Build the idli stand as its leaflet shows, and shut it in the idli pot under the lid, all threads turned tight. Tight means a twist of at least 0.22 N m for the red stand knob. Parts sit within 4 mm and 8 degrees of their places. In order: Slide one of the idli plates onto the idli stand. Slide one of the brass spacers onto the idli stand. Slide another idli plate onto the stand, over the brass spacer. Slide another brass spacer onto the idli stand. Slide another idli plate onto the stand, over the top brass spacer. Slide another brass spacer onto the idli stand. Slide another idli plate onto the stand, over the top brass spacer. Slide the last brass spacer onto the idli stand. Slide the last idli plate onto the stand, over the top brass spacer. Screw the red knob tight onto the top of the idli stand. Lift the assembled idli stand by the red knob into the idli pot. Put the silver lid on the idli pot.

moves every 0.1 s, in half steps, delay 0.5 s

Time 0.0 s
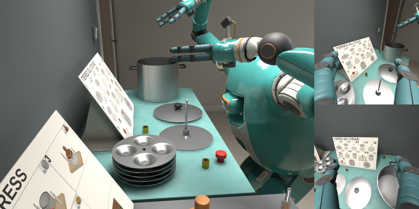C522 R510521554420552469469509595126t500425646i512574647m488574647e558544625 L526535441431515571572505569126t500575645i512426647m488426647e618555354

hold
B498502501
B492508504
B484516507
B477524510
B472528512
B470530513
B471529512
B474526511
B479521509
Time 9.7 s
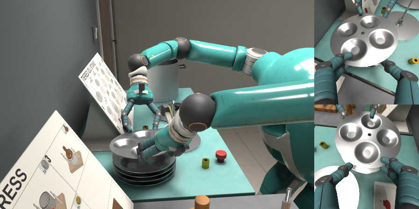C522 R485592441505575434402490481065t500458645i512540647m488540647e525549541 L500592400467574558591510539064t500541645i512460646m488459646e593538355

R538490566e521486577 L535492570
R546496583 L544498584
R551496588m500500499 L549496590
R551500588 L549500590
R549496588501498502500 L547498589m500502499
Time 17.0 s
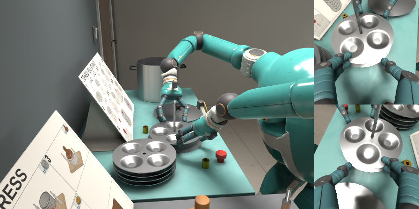C522 R516609490504575434402489482070t500457645i512542647m488547646e553547590 L530609446467575558591510540070t500543645i512458647m488454646e591537357

R504498509m500492500 L510498492500502500500m500507500
R498494518 L508494483m500506500
R492488525m500497500 L507488477m500501500
R492478525m500503500 L508478475m500497500
R493470523m500504500 L505472477m500496500
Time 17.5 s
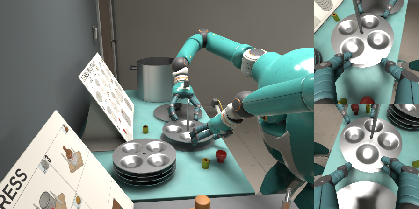C522 R526608492504575433402489482069t500457645i512542647m488544646e558546594 L540609448467574558591510539069t500543645i512458647m488456646e594535355

R495480513m500504500 L503480486
hold
R500500500
hold
hold
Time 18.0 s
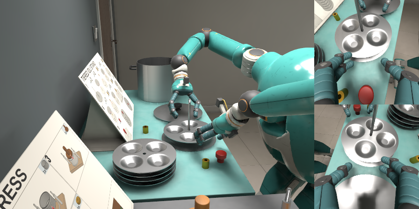C522 R525605497505574433402490481066t500457645i512542647m488538646e562545596 L542606443467574558592510539066t500543645i512458647m488461646e600535352

hold
R485496494507506496500t500509500i500492500m500491500 L503486495t500498500i500501500m500502500
R470490489514512491500t500512500i500488500m500488500 L507468489t500494500i500504500m500505500
R451482482524522487500t500512500i500488500m500488500 L513446480t500498500i500502500m500502500
R434478474533530483500t500504500i500497500m500497500e428482438 L516428475
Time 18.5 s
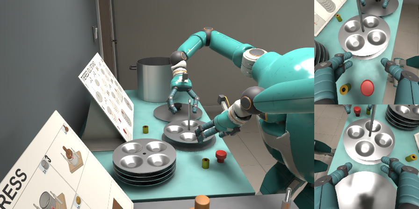C522 R525603499505574433402490481068t500457645i512542647m488541646e563544597 L543603442467574558592510538068t500543645i512458647m488458646e602535350

R422474465539538481500t500513497i500490498m500490498e415478416 L516412475500498500500t500502500m500499500
R416474462543544481500t500503499i500497499m500497499e413476397 L511404478
R417482458545546484500t500510498i500490498m500491499e421470383 L501404488498500500500
R422492457546548488500t500496502i500502501m500502501 L490412500
R430508459545548494500 L479434511
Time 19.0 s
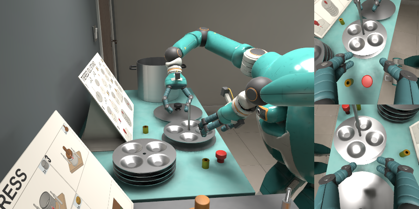C522 R514599495504584446400502496045t500469645i512531647m488530646e552543588 L545592438468574559592510538062t500540645i512460647m488461646e610533347

R439524463540544497500 L471458520
R455534473531534499500 L473486520
R471538485520524501500 L480508516
R487536493 L492522508
R497530497 L498526501
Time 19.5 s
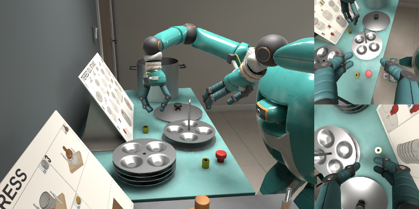C522 R494595486502598480408509537033t500475645i512525646m488525646e535537563 L546569436468574558592510538063t500541645i512460647m488461646e616530346

R500516500 L500516500
R502504500500500500500
hold
R500500500
R500502500t500505500i500496500m500496500
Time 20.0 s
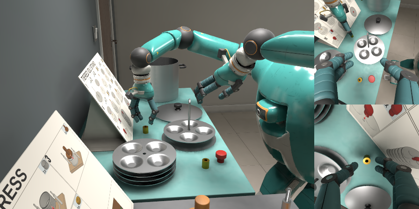C522 R485604481500600500419500559039t500471646i512528647m488527646e527538542 L541569440468575558592510538063t500541645i512460647m488461646e610528350

R504512501i500495500
R506522501t500505500i500495500m500496500
R503526503t500505500i500495500m500496500
R502524500t500505500i500495500m500496500
R500516500t500505500i500495500m500496500
R500508500t500505500i500495500m500496500
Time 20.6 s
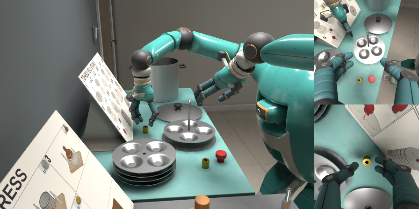C522 R486606481500600500419500559035t500474646i512526647m488526646e527539542 L541570440468574558592510538063t500541645i512460647m488461646e610528350

R500504500t500505500i500495500m500496500
Rt500505500i500495500m500496500
Rt500505500i500495500m500496500
Rt500500499i500500499m500496501
Rt500502499i500498499m500499500 L500502500
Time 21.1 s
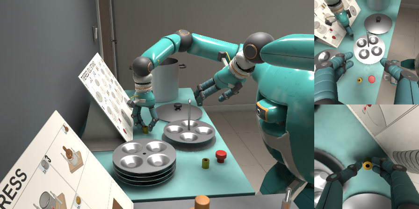C522 R486611481500600500419500559020t500482646i512518647m488519646e526542542 L541570439468574558592510538063t500541645i512460647m488461646e610528350

Rt500507497i500494498m500497498
Rt500512496i500491497m500494497
R500498500t500510496
R500484500e502486499
R504464499 Le499506496
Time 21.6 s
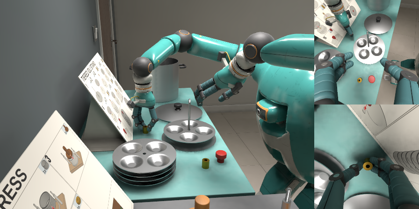C522 R486612481500600500419500559014t500484646i512515647m488515647e526542542 L541570440468574558592510538063t500541645i512460647m488461646e610528350

R515442495
R529428490500498500500
R542416485500496502500
R553414484502494500500
R555412484502490500500t500510496i500491497m500493497e523448499
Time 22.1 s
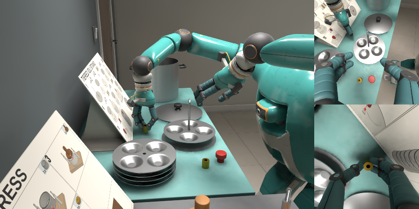C522 R486608481500600500419500559011t500487645i512514647m488515646e527539542 L541570440468574558592510538063t500541645i512460647m488461646e609528350

R556414482500488500500t500511496i500490497m500492497
R560416481500484498500t500512495i500489496m500491497
R564420482500478498500
R569430479500472500500
R573444478500468500500
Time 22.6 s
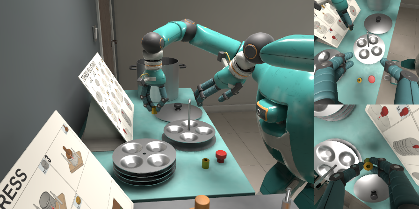C522 R497588478500600500417500556011t500487645i512514647m488515646e530531544 L541570439468574558592510538063t500541645i512460647m488461646e609529350

R569466479500470498500e514476491
R556488482500476498500
R535510490500486500500
R517526496t500508497i500492497m500494498
R504534499
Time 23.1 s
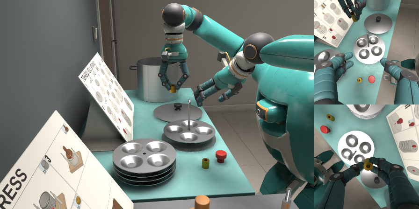C522 R517565472499600500406499534011t500487645i512514647m488515646e537518543 L541570439468574558592510538063t500541645i512460647m488461646e609529350

R500530500500500498500 L500500500
R500516500
hold
hold
R500500500
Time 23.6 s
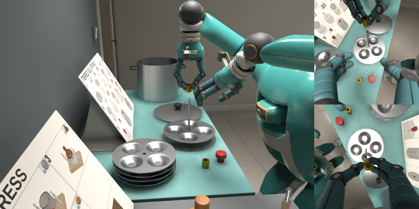C522 R526568469499600500403499523011t500487645i512514647m488515646e538517542 L541570439468574558592510538063t500541645i512460647m488461646e609529350

R503502497
R506502493
R506504493
R505506497
R502510500
R500512500
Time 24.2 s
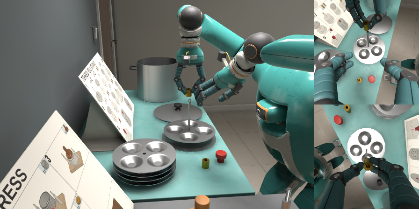C522 R526571469500600500403500523011t500487645i512514647m488515646e537518542 L541570439468574558592510538063t500541645i512460647m488461646e609529350

R500512500
R500510500
R500510500
R500512500
R500512500
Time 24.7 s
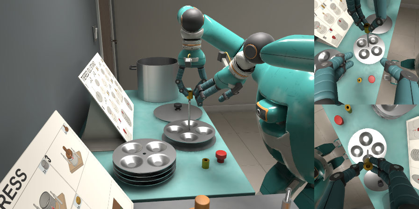C522 R527573468500600500403500523011t500487645i512514647m488515646e536519541 L541570439468574558592510538063t500541645i512460647m488461646e609529350

R500510500
R500510500
R500508500
hold
hold
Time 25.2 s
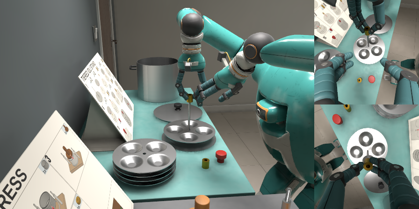C522 R527576468500600500403500523011t500487645i512514647m488515646e535520541 L541570439468574558592510538063t500541645i512460647m488461646e609529350

R500516500e500500502
R502536500e496506501
R502558500498500500500e489520502
R500574500e485528501
R500574500
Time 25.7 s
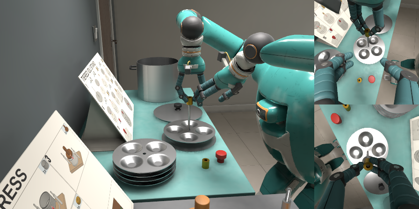C522 R527578468500600500403500523011t500487645i512514647m488515646e535521541 L541570439468574558592510538063t500541645i512460647m488461646e609529350

R502562499m500493497
R502544499t500509496i500491497m500492497
R502526499t500510496
R502512499t500511495i500490496m500491496
Rt500512495i500489496m500490496
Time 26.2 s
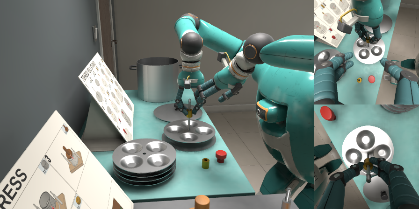C522 R527594468500600500403500523011t500487645i512514647m488515646e532526541 L541570439468575558592510538063t500541645i512460647m488461646e609529350

hold
hold
Rt500506498i500494498m500495498 L495504485
R500496500t500499500i500499500m500499500 L492508465
Rt500498500i500501500m500501500 L486512439
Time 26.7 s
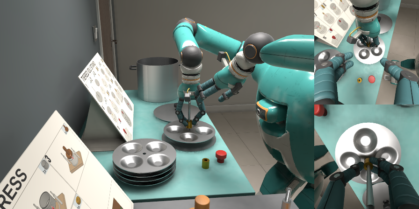C522 R527601468500600500403500523010t500487645i512514647m488515646e530530541 L541570440468575558592510538063t500541645i512460647m488461646e609529350

Rt500498500i500503500m500503500 L478516421
Rt500497500i500504500m500504500 L463516413500504500500
R500496500t500491500i500508500m500508500 L448518416498508500500
R500482500t500483500i500516499m500517500 L431524424498508500500
R500460500t500478500i500521499m500522500 L417530433498508501500
R498432500t500483500m500515500 L411536440498506501500e443522517
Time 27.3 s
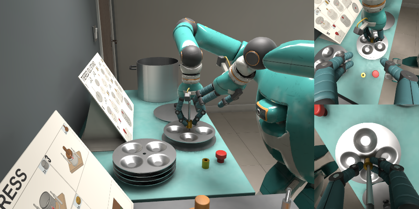C522 R527601468500600500403500523014t500485645i512516647m488517646e530530541 L538572430468574559592510538063t500541645i512460647m488461646e612531347

R498412501i500509500m500507500 L412540445498504500500
R498410500e521460497 L418540446500502500500
R496420499 L425536452500502502500
R483442492489496502500 L441534464
R465466484479490501500 L460532476498500500500
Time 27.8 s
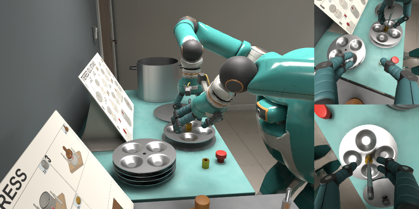C522 R527592468500600500403500523058t500463646i512537646m488539647e532526542 L518579407472574561594510531063t500541645i512460647m488461646e605537348

R437488471469484501500 L480530487
R415504458462482503500 L493528494
R404520453460482505500e479548511 L498516500
R400532452457482508500e476556507
R404546453455482510500e474572512
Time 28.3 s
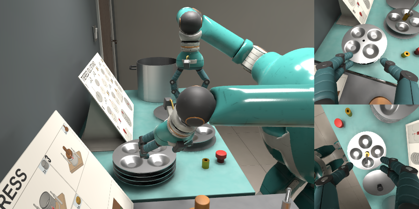C522 R525574467500600494402501520063t500459646i512540647m488540647e536520543 L501589396473574562595510529063t500541645i512460647m488461646e592543354

R414556457452482511500e474580514
R434560468456484512500
R458558480462486512500
R480548489476492507500
R495536497
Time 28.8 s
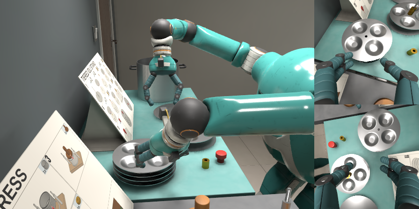C522 R498579453499589455400499500064t500459646i512540647m488540647e529536546 L500593395473574561595510529063t500541645i512460647m488461646e590545355

R500520498
hold
hold
hold
R501514494 L499516504
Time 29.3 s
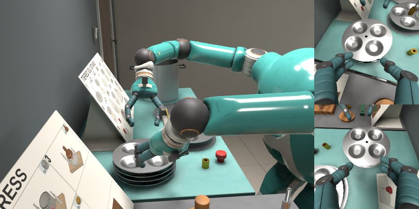C522 R487591447499574433401490491064t500459646i512540647m488540647e526551550 L500593395473574561595510529063t500541645i512460647m488461646e590545355

R505530489 L501530506
R504538491 L501538506
R501536494500500502500 L499536504e493506503
R501530496 L501530502
R502522499 L500520500
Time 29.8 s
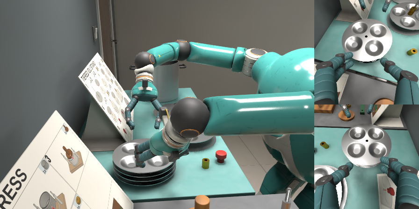C522 R487593447498574433401490491064t500459646i512540647m488540647e526553550 L500593395473574561595510529063t500541645i512460647m488461646e590545355

R502512492 L499512506
R503502486 L497502512
R503500486 L498500516500502500500e498506501
R503498486 L498498516e496516499
R502488490 L497488512
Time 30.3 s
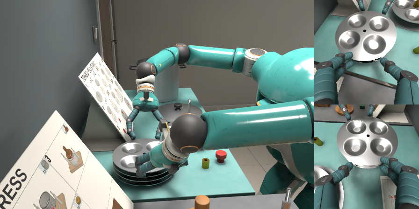C522 R488603445498574433401489491064t500459646i512540647m488540647e525557549 L500602397473574561595510529063t500541645i512460647m488461646e589547355

R501474494 L498474508
R505460497 L502460509
R508450502m500499500e503472503 L505448514
R511430505e507460506 L507430516m500500501e509464504
R514416509 L511414521
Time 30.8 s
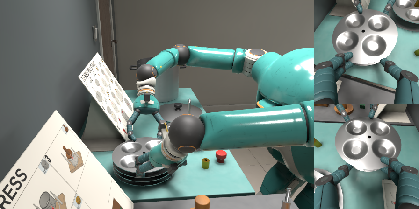C522 R488603443498574433401489492064t500459646i512540647m488540646e525558547 L499603399474575561595510529064t500541645i512460647m488460646e588549355

R522410522500498500500i500499500 L519410531501500502500
R531420534 L529422544i500500499
R542434547 L540436557
R552454559500496500500 L550454567m500501500
R556472569e540482575 L556474575502500500500
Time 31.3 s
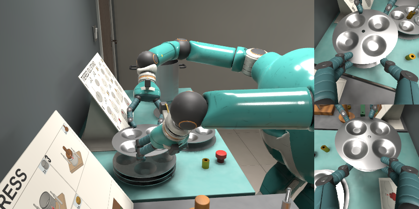C522 R490587444497574433401489492065t500459646i512541646m488540646e526549549 L501586401473575561595510529064t500541645i512460647m488459647e590541356

R559486571500496500500t500500499e544488576 L560488578
R561494572m500499500e548494575 L560496578502500500500i500499501
R561498572500494500500e553494572 L560496578
R559500573 L562498578500500500500m500501500
R559500571t500500501 L560500578500500500500
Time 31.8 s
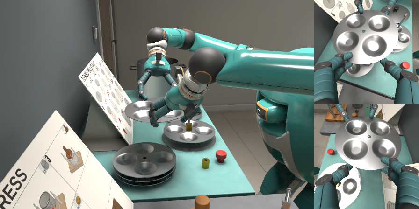C522 R501572459498574433401489492064t500459646i512540646m488540646e534541565 L512572416472574561595511530064t500541645i512460646m488459647e598533354

R558500569i500498501 L557502573502500500500
R553504562502496500500 L552504566m500502499
R539506546m500499501 L538506550e494492509
R526506529 L523504532
R514502511i500499500 L510502517m500501500
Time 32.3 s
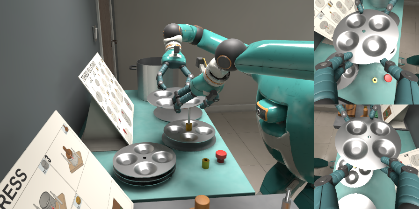C522 R517572479499574433401489490064t500459645i512540646m488540646e549540585 L528572437471575560594511532065t500541645i512460647m488459647e602528354

R506500501 Lt500499500i500501500
hold
hold
R503510497m500500499 L501510502m500501501
R505520497i500499499 L504522501
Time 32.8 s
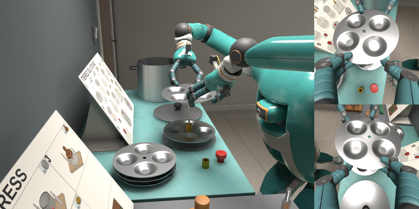C522 R526573490499574433401489489064t500459646i512540647m488539647e561540594 L537574448471574560594511533065t500542645i512460647m488460646e602526356

R507524497 L504522501
R505520497 L501518502
R502516499500498500500m500501500 L500516502
R500514498 L500514502
R500514498 L500514502m500499500
R503512497 L500512502t500499500
